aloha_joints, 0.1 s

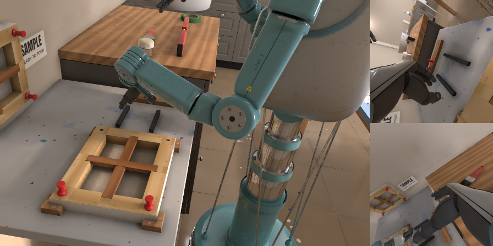R joints 33 19 -24 125 38 -88 98, 460 -44 348, 7 87 -49, 86 -30 -41, 96, tips 15 -12 123, 21 106 124, 4 106 125. L joints 8 17 -1 100 51 -73 -88, 456 222 96, 45 5 -89, -13 99 -1, 28, tips 15 -26 124, 23 -68 125, 6 -69 126. Torso joints 420. Base. Camera -25 917 579, 31 -78 -54, -90 -43 10
[0.139, 0.298, -0.019, 1.744, 0.890, -1.277, -1.539, 0.29, 0.015, -0.026, 0.124, 0.023, -0.068, 0.125, 0.006, -0.069, 0.126, 0.567, 0.334, -0.427, 2.190, 0.664, -1.539, 1.707, 1.00, 0.015, -0.012, 0.123, 0.021, 0.106, 0.124, 0.004, 0.106, 0.125, 0.420, 0.000, 0.000, 0.000]

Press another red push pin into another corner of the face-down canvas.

[0.183, 0.225, -0.129, 1.721, 0.797, -1.243, -1.494, 0.30, 0.015, -0.025, 0.124, 0.023, -0.068, 0.125, 0.006, -0.068, 0.126, 0.569, 0.334, -0.427, 2.191, 0.665, -1.541, 1.708, 1.00, 0.015, -0.012, 0.123, 0.021, 0.106, 0.124, 0.004, 0.106, 0.125, 0.420, 0.000, 0.000, 0.000]
